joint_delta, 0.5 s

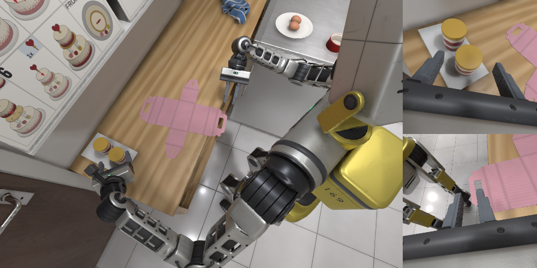R joints 36 22 -36 97 -85 99 -67, 350 -18 85, -46 68 -57, 83 56 0, 23. L joints -11 43 34 106 -106 66 -30, 449 454 96, 78 -25 -57, -31 -95 0, 83. Torso joints 427. Base. Camera 120 349 752, 28 -26 -93, -68 -73 0

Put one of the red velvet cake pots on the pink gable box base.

R500500500500500500500500 L529477431450472447465500 B500500500
